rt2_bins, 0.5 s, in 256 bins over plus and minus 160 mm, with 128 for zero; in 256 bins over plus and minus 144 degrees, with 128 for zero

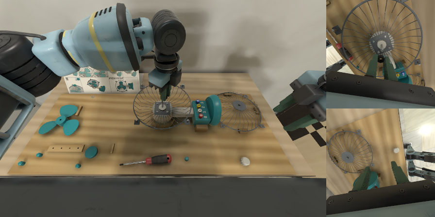R 374 -349 228, 1 1 -100, -100 7 -1, 52. L 491 -8 193, 0 0 -100, 81 -58 0, 16. Base. Head 0 55. Camera 201 0 516, 58 0 -82, 0 -100 0

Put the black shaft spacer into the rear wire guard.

0 128 128 128 128 128 128 134 133 134 122 128 128 128 255 128 128 128 128 128
